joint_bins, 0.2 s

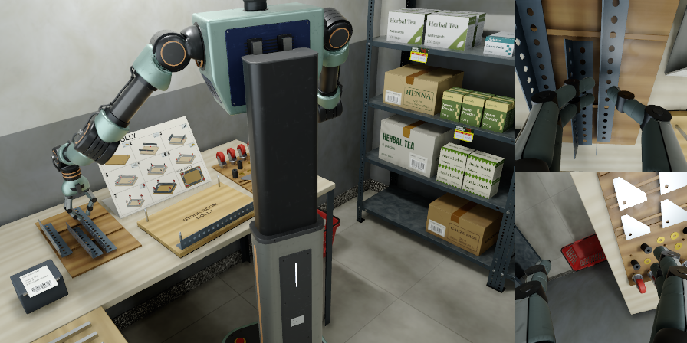R joints 20 10 90 10 -109 -90, 513 -300 221, 0 0 -100, 0 100 0, 126, tips 0 -75 146, 12 74 147, -12 74 147. L joints -2 46 65 49 -71 90, 362 587 86, 0 0 -100, 33 -95 0, 16, tips 0 17 145, 12 -16 146, -12 -16 147. Torso joints 917. Base. Camera -1098 413 895, 84 -28 -46, -35 -94 -6

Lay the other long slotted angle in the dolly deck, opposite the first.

128 128 128 128 128 128 255 128 128 128 128 128 128 128 128 128 129 127 126 127 129 127 32 128 128 128 128 128 128 128 128 128 128 128 128 128
